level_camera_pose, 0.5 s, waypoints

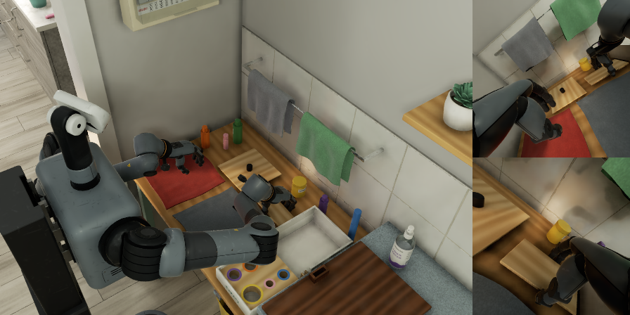R 140 1332 1107, -1 100 1, 83 0 56, 68, tips 17 3 124, 27 88 125, 6 87 125, -16 87 121. L -153 1204 1189, 22 97 10, -77 24 -60, 36, tips 17 -21 123, 26 -73 125, 6 -73 124, -15 -74 121. Base. Camera 1354, 0 70 72, 100 0 0
R535833527499600501583500556068t500500500i500500500m500500500r500500500 L462801547522597510423524440036t500500500i500500500m500500500r500500500 B500500500

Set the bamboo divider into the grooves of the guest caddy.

R535833527499600501583500556051t500513500i500493500m500495499r500496500 Li500501500m500501500r500499500
